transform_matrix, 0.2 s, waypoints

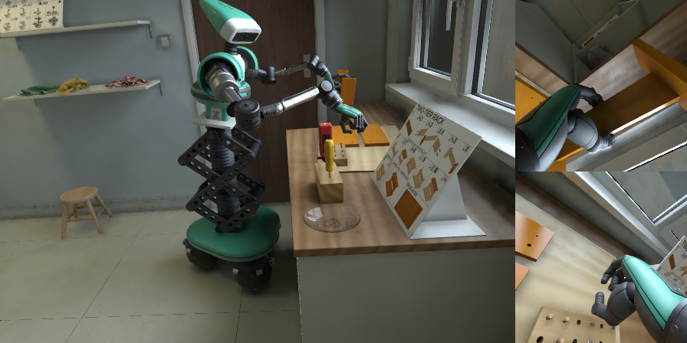R 617 -294 844, 8 -7 -99, 97 -21 10, 7, tips 17 31 106, 18 64 108, 6 43 72, -10 40 65, -22 39 59. L 621 346 949, 98 15 -13, 14 -1 99, 54, tips 15 -12 124, 23 -81 125, 7 -81 125, -10 -43 56, -22 -42 51. Base. Camera 501 -1820 1291, -18 92 -36, 98 16 -9
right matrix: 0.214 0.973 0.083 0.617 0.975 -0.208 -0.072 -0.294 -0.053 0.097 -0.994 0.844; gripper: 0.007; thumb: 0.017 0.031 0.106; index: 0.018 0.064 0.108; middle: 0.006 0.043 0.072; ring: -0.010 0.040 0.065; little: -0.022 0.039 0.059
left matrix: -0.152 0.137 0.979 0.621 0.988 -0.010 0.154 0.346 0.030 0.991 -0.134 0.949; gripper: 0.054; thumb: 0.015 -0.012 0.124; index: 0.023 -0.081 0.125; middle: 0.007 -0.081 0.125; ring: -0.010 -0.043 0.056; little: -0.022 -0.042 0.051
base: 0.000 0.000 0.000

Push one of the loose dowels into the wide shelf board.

right matrix: -0.057 0.997 0.056 0.588 0.997 0.059 -0.039 -0.287 -0.042 0.054 -0.998 0.840; gripper: 0.008; index: 0.017 0.063 0.108; middle: 0.006 0.043 0.074; ring: -0.010 0.040 0.066; little: -0.021 0.039 0.059
left matrix: -0.145 0.043 0.988 0.628 0.989 -0.017 0.146 0.340 0.023 0.999 -0.040 0.947; gripper: 0.039; thumb: 0.017 -0.042 0.118; index: 0.022 -0.064 0.122; middle: 0.006 -0.064 0.121; ring: -0.011 -0.042 0.056
